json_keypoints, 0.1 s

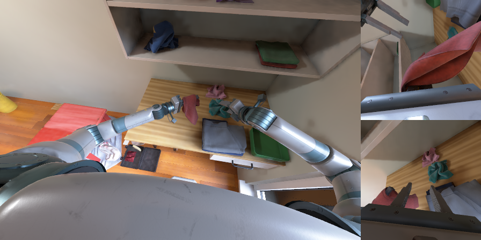R 587 -170 1098, 70 26 -67, -26 -78 -57, 60. L 646 3 1076, 60 -80 -6, 11 15 -98, 4. Base. Head 10 58. Camera 123 11 1642, 52 9 -85, 17 -98 0
{"right": {"points": [503.0, -201.1, 1178.4, 597.1, -139.2, 1120.9, 576.4, -201.2, 1075.4]}, "left": {"points": [573.6, 98.1, 1083.2, 647.3, 4.6, 1064.4, 644.7, 0.9, 1088.3]}, "base": [0.0, 0.0, 0.000], "head": [0.174, 1.013]}

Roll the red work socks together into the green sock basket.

{"right": {"points": [503.1, -201.4, 1178.3, 597.2, -139.5, 1120.9, 576.5, -201.5, 1075.4]}, "left": {"points": [573.5, 99.3, 1081.1, 645.6, 4.5, 1063.2, 647.1, 4.0, 1083.6]}, "base": [0.1, 0.0, 0.000]}
